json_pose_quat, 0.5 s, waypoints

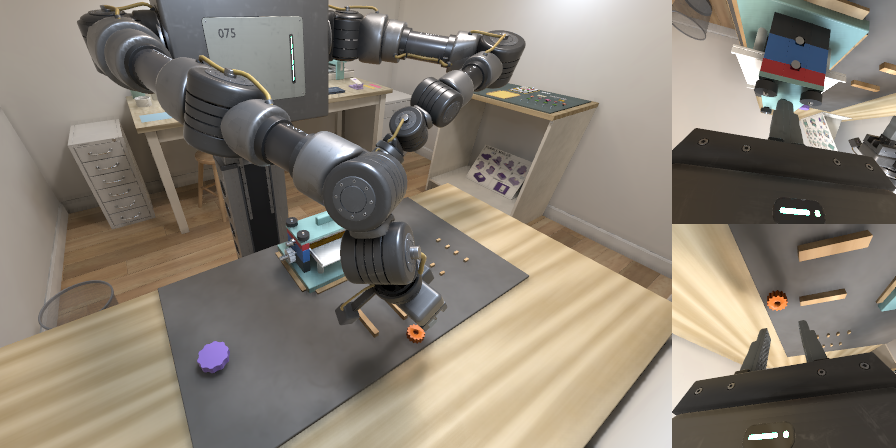R 669 50 77, -3 51 -86, -100 -9 -2, 41. L 408 68 133, 3 -74 -67, 100 4 -1, 0. Base. Camera 880 -238 497, -69 41 -59, 50 87 1
{"right": {"position": [0.669, 0.050, 0.077], "rotation": [0.188, -0.713, 0.649, 0.189], "gripper": 0.041}, "left": {"position": [0.408, 0.068, 0.133], "rotation": [0.292, 0.630, 0.661, -0.284], "gripper": 0.000}, "base": [0.000, 0.000, 0.000]}

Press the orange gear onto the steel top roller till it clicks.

{"right": {"position": [0.675, 0.053, 0.077], "rotation": [0.179, -0.697, 0.669, 0.187]}, "left": {"position": [0.408, 0.067, 0.133]}}
